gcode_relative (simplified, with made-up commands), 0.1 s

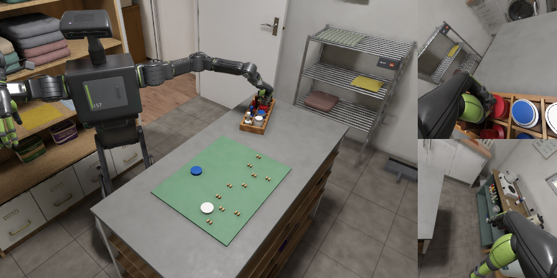R 410 -270 381, 0 0 -100, 100 0 0, 96, tips 15 -12 123, 21 106 124, 4 106 125, -13 107 122, -28 104 102. L 101 796 96, 0 0 -100, -7 -100 0, 0, tips 14 -43 121, 25 -49 125, 4 -50 125, -10 -42 60, -21 -40 54. Base. Camera 1272 53 908, -74 26 -62, 34 94 0

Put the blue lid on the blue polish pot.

T2 M100 (thumb) 0.9 -7.7 -6.3
T2 M100 (index) -1.5 4.1 -2.3
T2 M100 (middle) -1.1 3.4 -3.3
T2 M100 (ring) 0.0 -0.9 -2.9
T2 M100 (little) -0.3 -1.2 -0.8
